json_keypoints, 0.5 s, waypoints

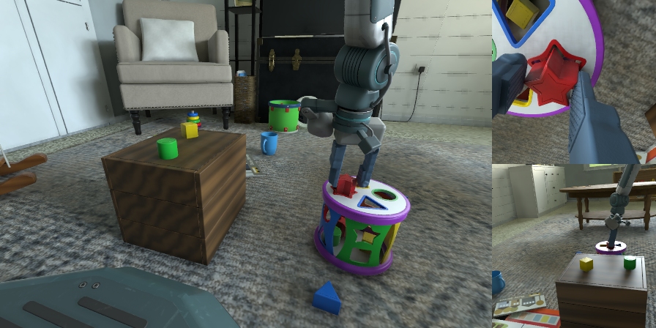R 581 -237 200, 18 2 -98, -14 99 0, 45. Camera 70 -179 443, 87 28 -40, 31 -95 1
{"arm": {"points": [559.7, -240.0, 318.2, 585.4, -269.4, 200.2, 576.1, -205.3, 200.0]}}

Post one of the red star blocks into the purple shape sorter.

{"arm": {"points": [559.4, -239.6, 313.9, 584.5, -264.4, 195.9, 576.5, -209.5, 195.7]}}
